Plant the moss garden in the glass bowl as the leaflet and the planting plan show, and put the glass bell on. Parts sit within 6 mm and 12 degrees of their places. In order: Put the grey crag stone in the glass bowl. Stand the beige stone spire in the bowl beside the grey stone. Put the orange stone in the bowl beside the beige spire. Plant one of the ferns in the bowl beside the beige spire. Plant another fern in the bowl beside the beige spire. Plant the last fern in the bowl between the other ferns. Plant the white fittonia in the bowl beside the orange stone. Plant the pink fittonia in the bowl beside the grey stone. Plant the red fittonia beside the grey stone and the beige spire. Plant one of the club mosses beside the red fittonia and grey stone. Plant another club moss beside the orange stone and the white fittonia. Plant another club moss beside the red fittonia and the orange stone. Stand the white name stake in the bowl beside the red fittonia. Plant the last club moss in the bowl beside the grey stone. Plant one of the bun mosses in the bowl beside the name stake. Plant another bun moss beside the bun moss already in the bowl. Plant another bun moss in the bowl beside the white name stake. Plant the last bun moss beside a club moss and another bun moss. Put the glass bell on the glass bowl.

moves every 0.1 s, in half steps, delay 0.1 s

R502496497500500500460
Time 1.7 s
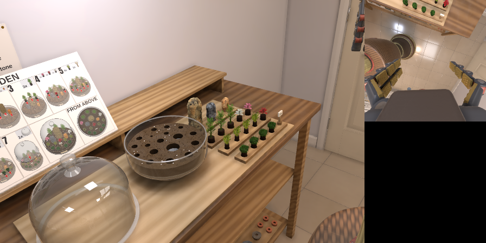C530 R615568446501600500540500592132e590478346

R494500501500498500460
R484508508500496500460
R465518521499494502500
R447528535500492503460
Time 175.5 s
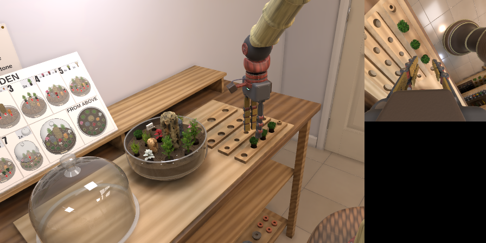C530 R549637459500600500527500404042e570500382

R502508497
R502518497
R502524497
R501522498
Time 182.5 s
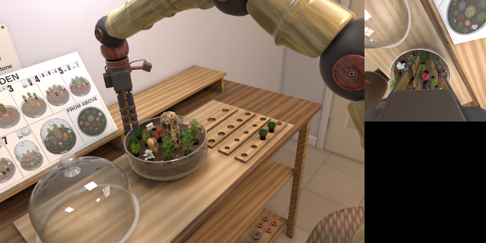C530 R451609450500600500478500598036e528510380

R588432513500538500500
R610460516498544499500
R617478520498548499500
R622498520498548499500
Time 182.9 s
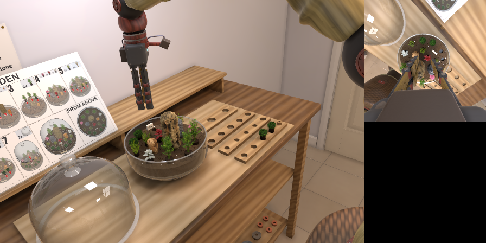C530 R471597454499600500507500600040e541500377

R620510519500546497500
R620520519500546497500
R617526520500544497500
R617532520500544497500
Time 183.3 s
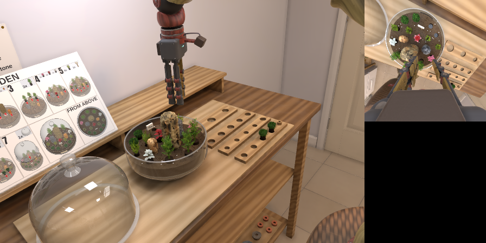C530 R496600458499600500540501592042e553496375

R617536520501544498500
R616540518501544498500
R614542517501542498500
R611548518501542498500
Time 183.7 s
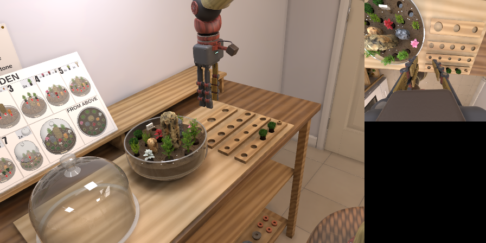C530 R520609463499600500567501574042e562495377

R610552516500542497500
R607556517500542497500
R603560516501540498500
R592564513501538498500
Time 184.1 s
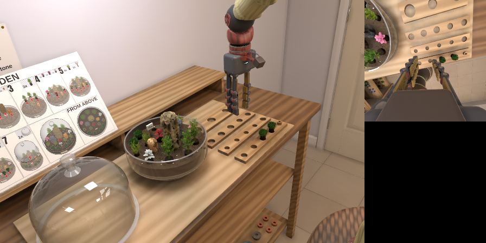C530 R543621467499600500587501550042e570497382

R579560511501534498500
R557552507501526498500
R535540503501520498500
R517528500501514498500
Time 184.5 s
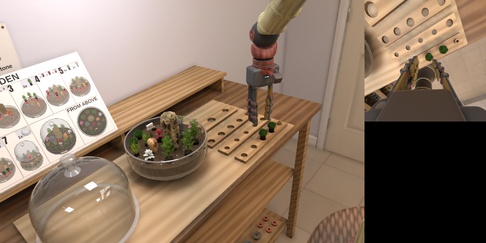C530 R558632469499600500595501531042e573501386

R508520499501508498500
R504510498
hold
hold
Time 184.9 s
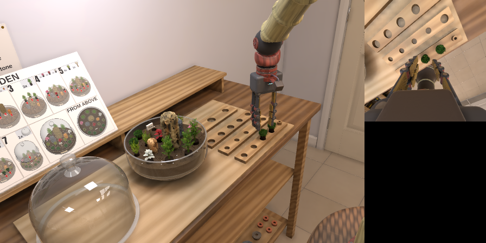C530 R560638470500600500597500524042e574503389

hold
R501506498
R501516498
R502524497
R501522498
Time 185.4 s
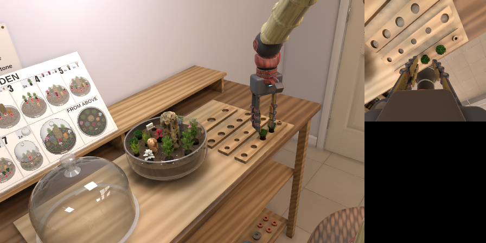C530 R560640470500600500597500524042e574504390

R502520497
R501514496502500501483
R501506496
hold
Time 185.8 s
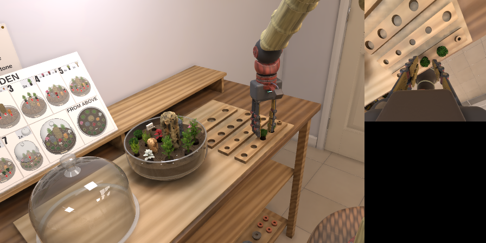C530 R560645470500600500597500524042e573506392

R501496498
hold
hold
hold
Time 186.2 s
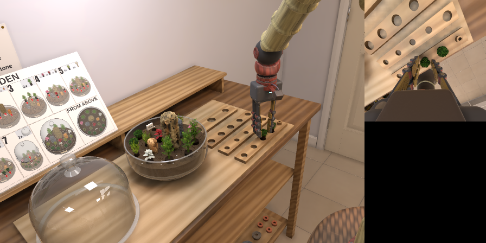C530 R560645470500600500597500524030e573506392

hold
R502494497
R502482497
R500464497500498500500
R490440497500482500500
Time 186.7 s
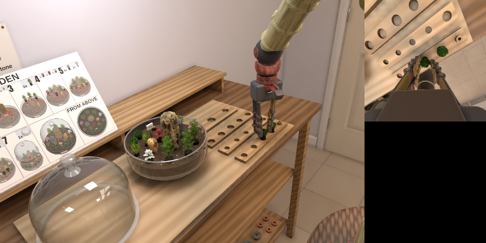C530 R560643470500600501597500524030e574504390

R477424498500464500500
R451418499500442500500
R428424499498426499500
R414434501500418500500
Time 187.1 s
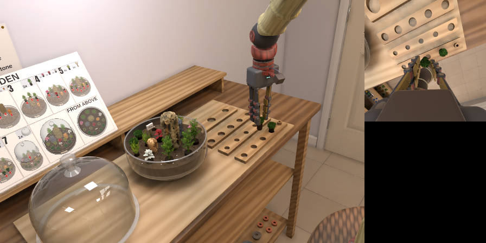C530 R555630470500600501588500547030e572500385

R409444502499416502500
R404452501499414502500
R403456500499414502500
R403462500500414503500
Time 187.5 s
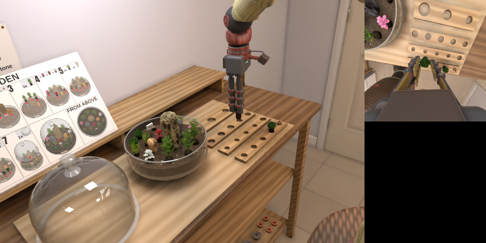C530 R533617471501600500537500593030e563499383

R401466499500414503500
R400472501502414501500
R399474502502414501500
R398480500500414503500
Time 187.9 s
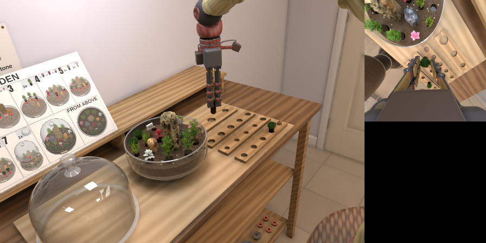C530 R511611472501600500475500597030e554502385

R398482500500412503500
R400488501500412503500
R400492501500412503500
R401502499500412503500
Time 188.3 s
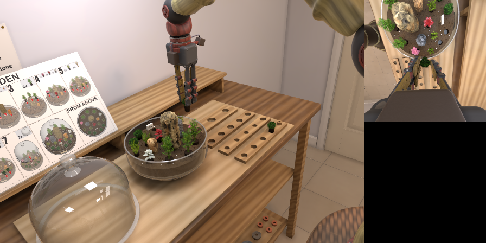C530 R490608473500600500422501562030e543508389

R403508500502412501500
R413520500502416501500
R427528498500424503500
R451532499500442503500
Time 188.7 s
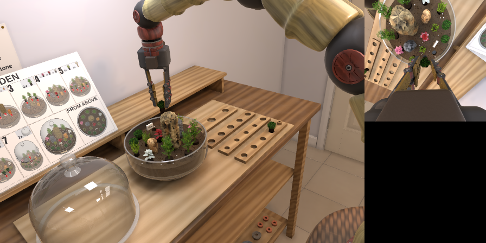C530 R469612473501600500400501504030e531518393

R473530500500462503500
R490526497500476503500
R498520496502486501500
R501508496502494501500
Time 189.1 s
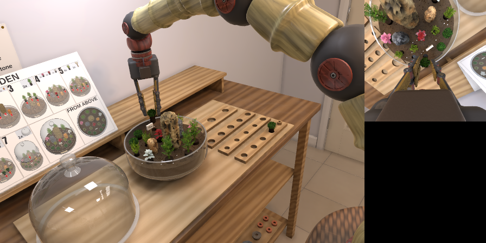C530 R464619474500600500403500477030e528522394

hold
hold
hold
R501510498
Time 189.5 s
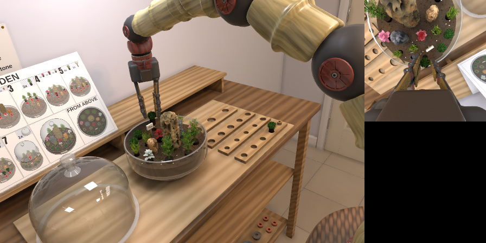C530 R464620474500600500403500476030e528522394

R503522500
R503530500
R501526498
R501520496
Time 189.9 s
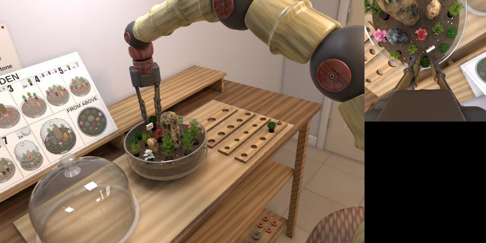C530 R464626474500600500403500476030e528524396

R501516496
R502512497
R502508497500500500510
R502502497500500500506
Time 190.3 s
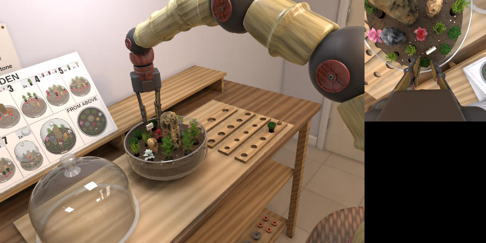C530 R464629474500600500403500476030e527526396

R502500497
hold
hold
hold
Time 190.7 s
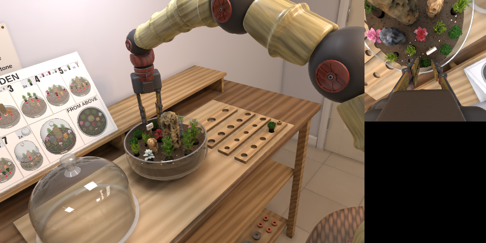C530 R464630474500600500403500476036e527526396

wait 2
R501480498
R502462497
R502438497
R504424495500504500500
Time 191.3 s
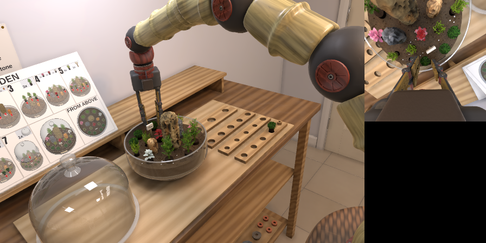C530 R464626474500600500403500476036e528525396

R514428498500522500500
R530448500500544500506
R556470502500568500500
R578480503500584500500
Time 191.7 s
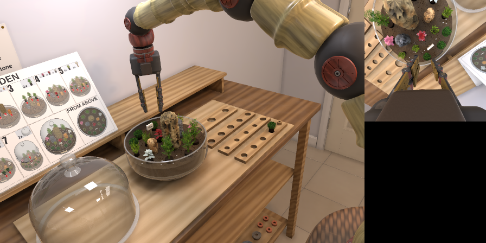C530 R468613474499600500400499498036e533517393

R593490502498590499500
R598498502498590499500
R599508504500590497500
R598512505500590497500
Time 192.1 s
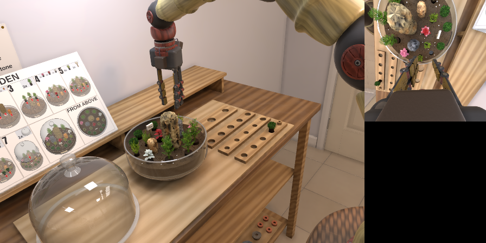C530 R487612475499600500420499560042e544509391

R599514504501590498500
R599516504500588500500
R600516502498588499500
R599518504498588499500
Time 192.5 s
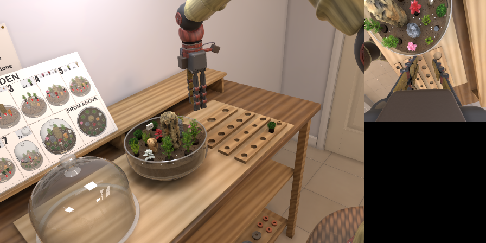C530 R505616477499600500465499594042e551506389

R599522504500588497500
R599524504500586497500
R599524504500586497500
R598522505501588498500
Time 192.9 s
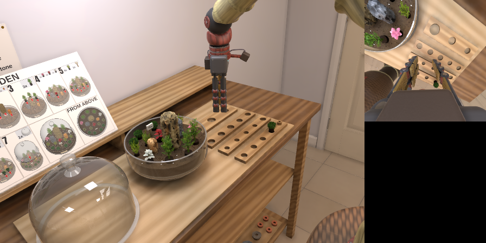C530 R529622478499600500536500593042e563504390

R599526504500588500500
R598528503500588500500
R596530504500588497500
R592530503500588497500
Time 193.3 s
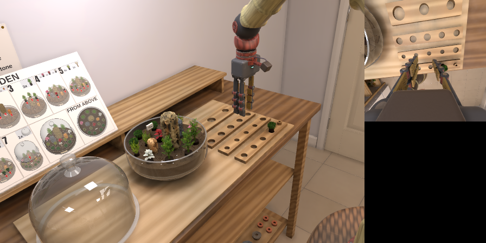C530 R550628479499600500585501552042e571504392

R583530502500582497500
R573526502500574500500
R554520500501560498500
R536516499501544498500
